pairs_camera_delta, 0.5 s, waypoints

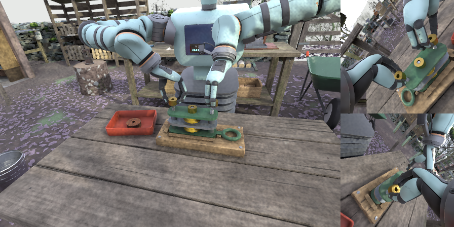R 8 -43 538, 7 86 50, 100 -3 -8, 20, tips 13 23 104, 18 55 105, 4 57 105. L 122 -35 502, 6 86 50, 42 -48 77, 21, tips 13 -22 104, 18 -55 105, 3 -56 105. Base. Camera 377, -7 -86 -50

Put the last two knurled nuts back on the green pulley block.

R: position x=+1 y=+2 z=+0 rotation rx=+0.0 ry=+0.1 rz=+0.1 grip=-15 thumb thumb_x=+2 thumb_y=+18 thumb_z=-6 index index_x=-1 index_y=-13 index_z=-4 middle middle_x=+0 middle_y=-6 middle_z=-2 | L: position x=+1 y=+6 z=+4 rotation rx=+0.1 ry=-0.1 rz=-0.2 grip=-15 thumb thumb_x=+1 thumb_y=-15 thumb_z=-4 index index_x=-1 index_y=+10 index_z=-3 middle middle_x=+0 middle_y=+5 middle_z=-2 | base forward=+0 left=+0 turn_left=+0.0
